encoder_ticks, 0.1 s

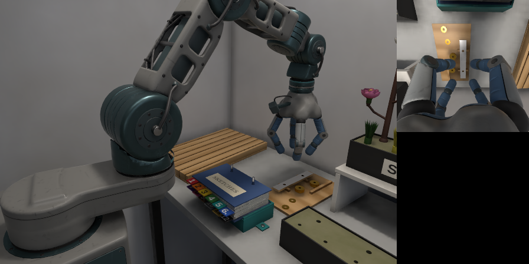R joints 13 -10 31 90 0 58 -45, 653 -52 123, 1 0 -100, 73 69 1, 52, tips 0 -35 158, 36 0 158, 0 35 157, -36 0 157. Torso joints 586. Base. Camera 5 -503 471, 55 75 -37, 80 -60 -2
2191,1931,2406,3071,2043,2711,1531,52,0,-35,158,36,0,158,0,35,157,-36,0,157,586,0,0,2048

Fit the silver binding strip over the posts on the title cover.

2183,1941,2503,2999,2044,2685,1529,52,0,-35,158,36,0,157,0,36,157,-36,0,157,586,0,0,2048
